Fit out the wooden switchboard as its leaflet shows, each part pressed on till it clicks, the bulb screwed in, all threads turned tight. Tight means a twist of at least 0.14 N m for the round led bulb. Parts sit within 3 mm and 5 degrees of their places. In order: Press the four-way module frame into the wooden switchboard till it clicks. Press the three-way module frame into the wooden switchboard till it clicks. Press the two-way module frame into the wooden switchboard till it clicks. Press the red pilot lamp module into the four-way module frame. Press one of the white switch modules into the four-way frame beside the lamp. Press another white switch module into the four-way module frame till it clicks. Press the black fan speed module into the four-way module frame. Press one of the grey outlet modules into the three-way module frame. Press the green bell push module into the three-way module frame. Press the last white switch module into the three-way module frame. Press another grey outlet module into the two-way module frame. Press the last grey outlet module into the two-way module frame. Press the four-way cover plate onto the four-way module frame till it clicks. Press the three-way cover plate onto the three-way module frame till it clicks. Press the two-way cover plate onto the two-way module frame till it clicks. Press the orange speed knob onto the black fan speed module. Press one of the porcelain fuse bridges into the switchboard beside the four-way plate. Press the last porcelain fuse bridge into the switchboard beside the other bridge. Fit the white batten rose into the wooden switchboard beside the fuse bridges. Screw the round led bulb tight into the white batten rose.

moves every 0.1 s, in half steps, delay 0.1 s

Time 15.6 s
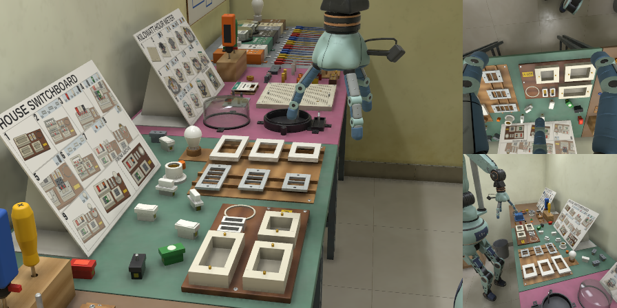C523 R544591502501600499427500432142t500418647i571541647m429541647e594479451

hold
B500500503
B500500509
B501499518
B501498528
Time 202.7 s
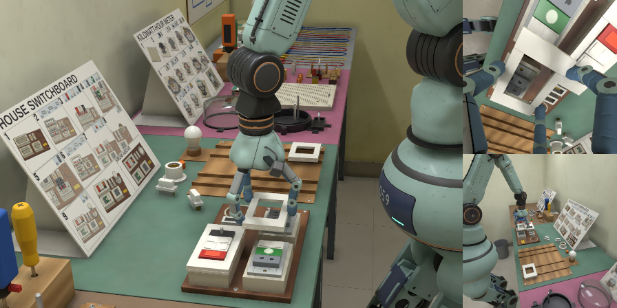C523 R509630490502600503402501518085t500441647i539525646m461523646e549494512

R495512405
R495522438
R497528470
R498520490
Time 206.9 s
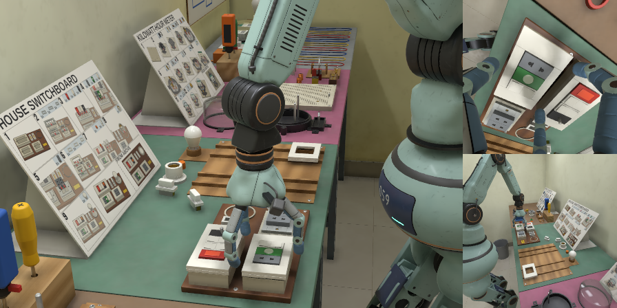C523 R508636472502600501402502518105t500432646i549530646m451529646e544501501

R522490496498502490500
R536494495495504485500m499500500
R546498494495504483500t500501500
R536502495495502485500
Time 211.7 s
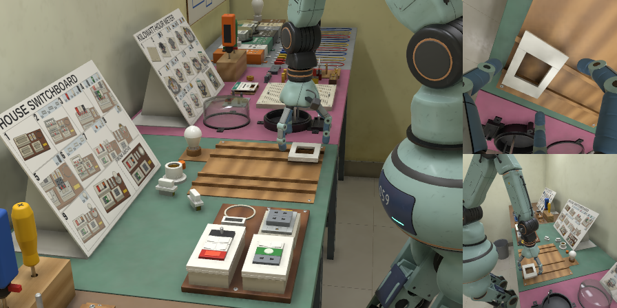C523 R537641601500600500402500520112t500436646i555532646m445532646e553498570

hold
hold
R497506496
R495512495
R497518496500502500500
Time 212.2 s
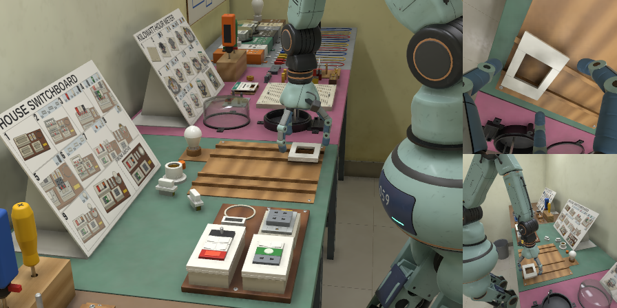C523 R537642601500600500402500520112t500436646i555532646m445532646e553499571

R500520498
R500516500
R500512500
R500508500
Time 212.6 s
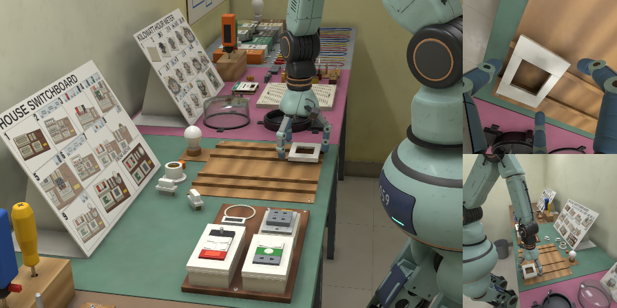C523 R536646600500600500402500521112t500436646i555532646m445532646e550501573

R500506500
R500504500
hold
hold
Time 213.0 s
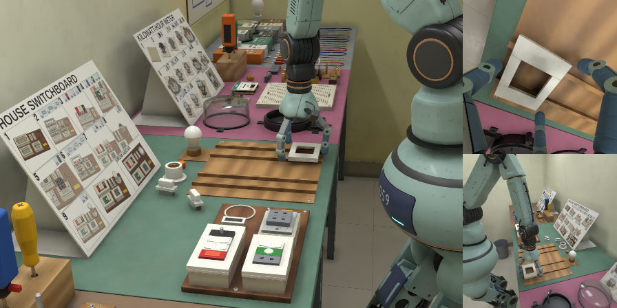C523 R536647601500600500402500521112t500436646i555532646m445532646e550502574

hold
Rt500506500i485492500m515491500
hold
hold
Rt500503500i495497500m506497500
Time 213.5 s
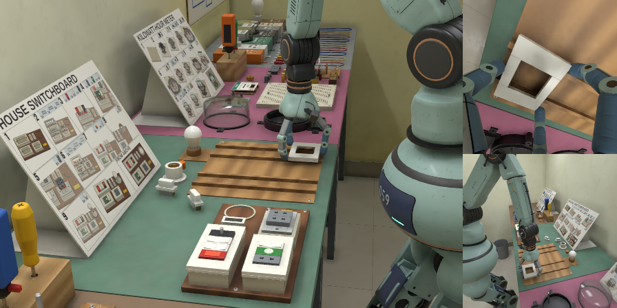C523 R536647600500600500402500521092t500440646i543526647m456525646e550502574

Rt500507500i495496500m507495500
Rt500510500i494495500m509494500
Rt500512500i494494500m509492500
Rt500512501i494494500m509491499
Ri494493499m508489498
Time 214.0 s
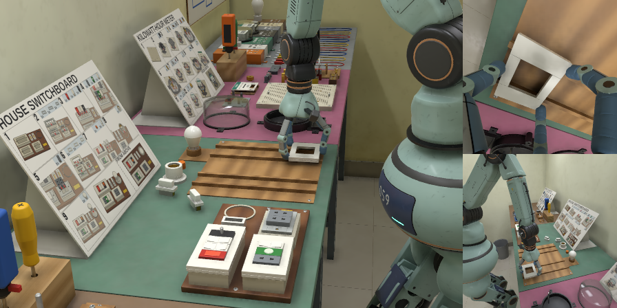C523 R536647600500600500402500521086t500441646i540524647m460525647e550502574

Rt500512502m507488498
hold
hold
R500476498
R497448492500500502500
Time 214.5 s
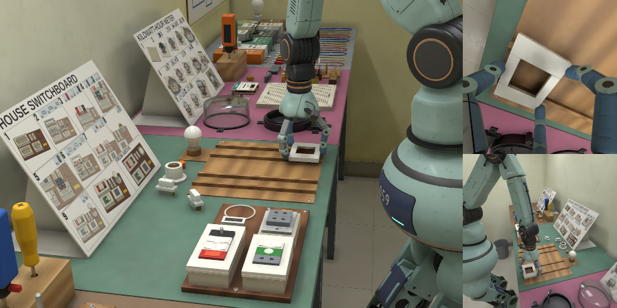C523 R536646600501600500402501521086t500440648i540523647m460524647e550502574

R492426467
R484422438
R479446410
R474474391
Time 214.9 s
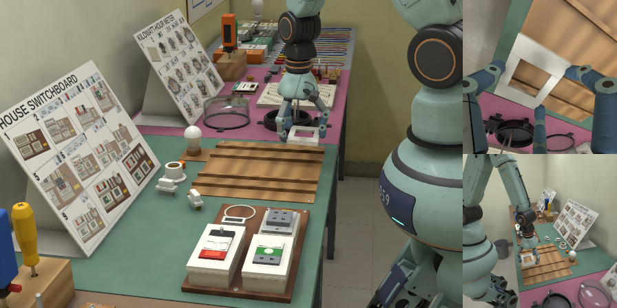C523 R534631591499600501402499521086t500440648i540523647m459523647e557492561

R470492383
R470498381
R469502378
R469502378
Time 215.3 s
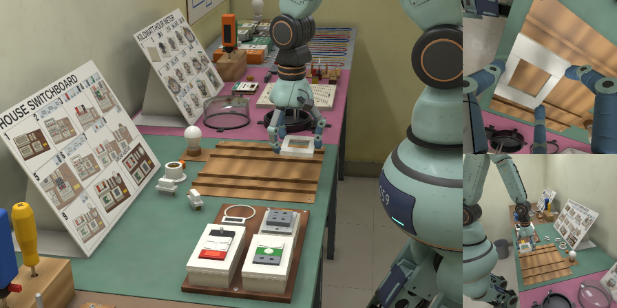C523 R528629566500600502402500521086t500440648i540523647m459523647e558487546

R469500378
R469500378
R469500378
R469500378
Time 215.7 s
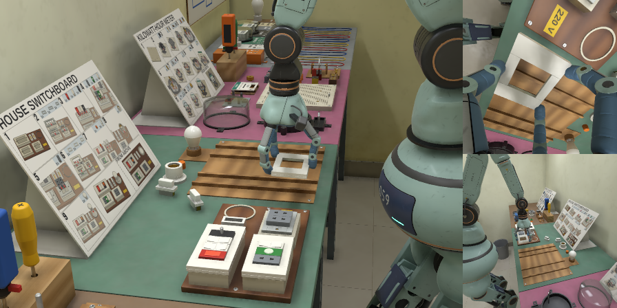C523 R523629539500600502402500521086t500440648i540523647m459523647e557487534

R470502380498502498500
R472504381
R475508397496500501500
R480514414
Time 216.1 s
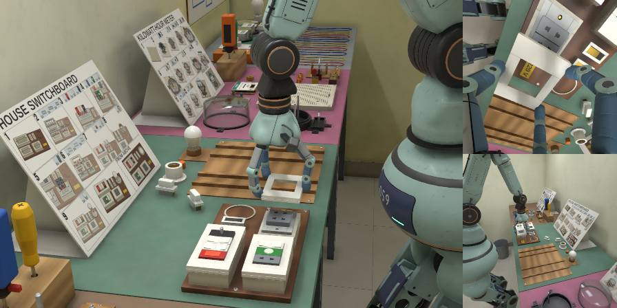C523 R517630514501600503402500522086t500440648i540523647m459523647e555489523

R486522446
R491526473
R496520491
hold
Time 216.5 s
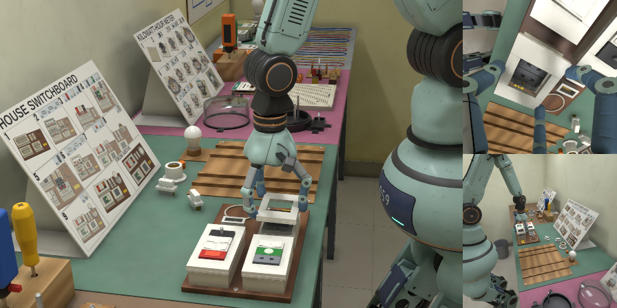C523 R515634504501600501402500522086t500440648i540523647m459523647e550492517

hold
hold
R500504500500500498500
R500508500499500494500
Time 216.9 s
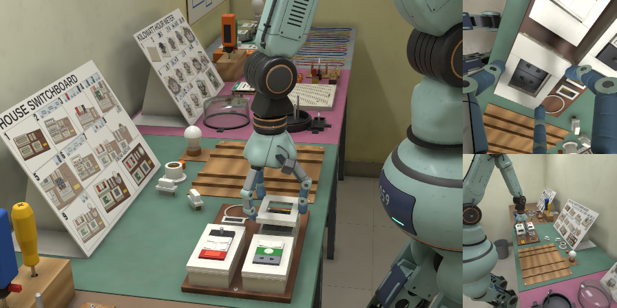C523 R515635504501600501402500522086t500440648i540523647m459523647e549493517

R500510500
R500512500
R502510500
R500508500
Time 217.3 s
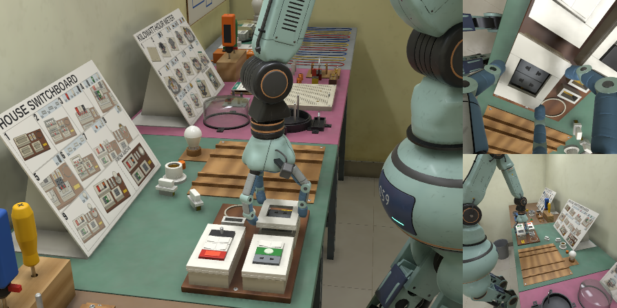C523 R515637504503600501402503522086t500440648i540523647m459523647e547495516

R500508500
R500508500
hold
hold
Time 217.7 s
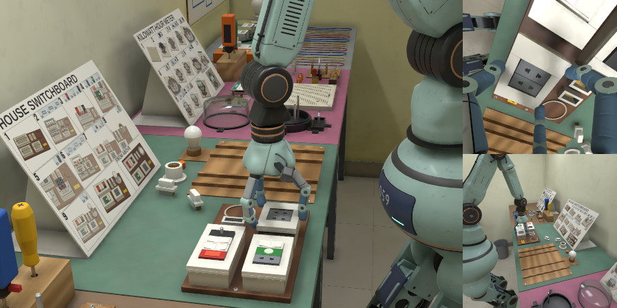C523 R515639504503600501402503522086t500440648i539523647m459523647e545496516

hold
R500504500
R500506500
hold
hold
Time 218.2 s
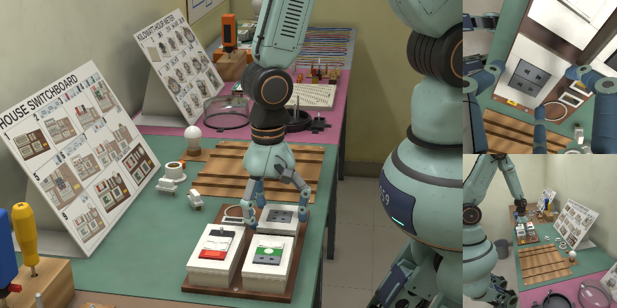C523 R515639504503600501402503522086t500440648i539523647m459523647e545496516

hold
Rt500484498i503502500m500500501
Rt500480496i504502500m500500501
Rt500476494i505503500m501500500
Rt500489498
Rt500502502i500499500m502498498
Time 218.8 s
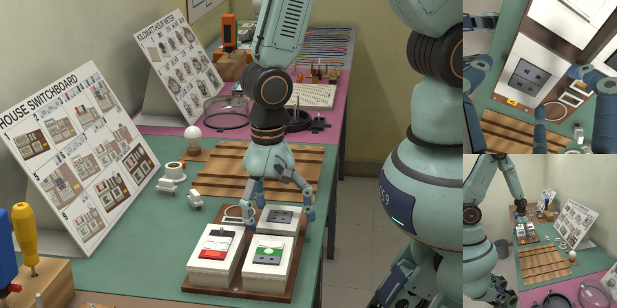C523 R515639504503600501402503522102t500421644i543525647m459524648e544496516

Rt500508503i498498500m502497498
Rt500507502i497498500m502496498
Rm502496499
Ri497499500m502496500
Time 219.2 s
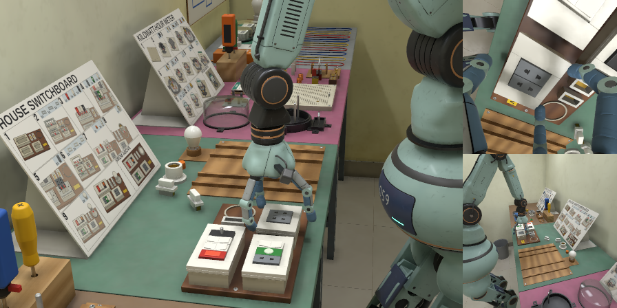C523 R515639504503600501402503522099t500424646i543525647m460523646e544496516

Ri496498500m502497502
Ri496498500m502497503
hold
hold
